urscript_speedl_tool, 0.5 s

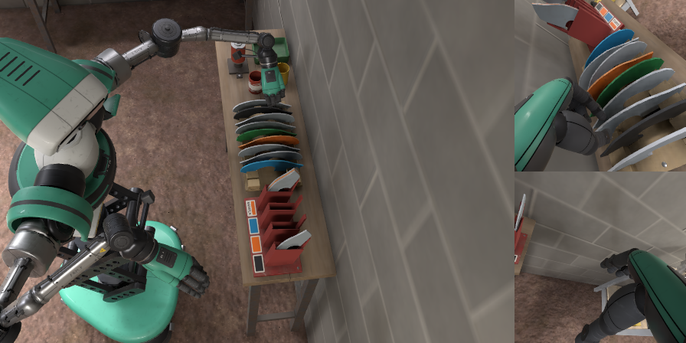R -133 1135 415, 0 100 0, 97 0 -26, 96, tips 15 -12 123, 21 106 124, 4 106 125, -13 107 122, -28 104 102. L 98 1437 1165, 13 99 1, -14 1 99, 5, tips 15 -32 124, 16 -61 125, 6 -43 74, -10 -41 66, -21 -39 59. Base. Camera 2384, 3 85 52, 100 -4 0

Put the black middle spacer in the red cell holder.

speedl(in_tool([0.000, 0.000, 0.000, 0.00, 0.00, 0.00]), a=5) # right
rq_move(0) # right
set_thumb([0.000, 0.000, 0.000]) # right
set_index([0.000, 0.000, 0.000]) # right
set_middle([0.000, 0.000, 0.000]) # right
set_ring([0.000, 0.000, 0.000]) # right
set_little([0.000, 0.000, 0.000]) # right
speedl(in_tool([-0.001, 0.020, 0.020, -0.01, 0.04, 0.00]), a=5) # left
rq_move(241) # left
set_thumb([0.000, 0.000, 0.000]) # left
set_index([0.000, 0.000, 0.000]) # left
set_middle([0.000, 0.000, 0.000]) # left
set_ring([0.000, 0.000, 0.000]) # left
set_little([0.000, 0.000, 0.000]) # left
set_base([0.000, 0.000, 0.000])
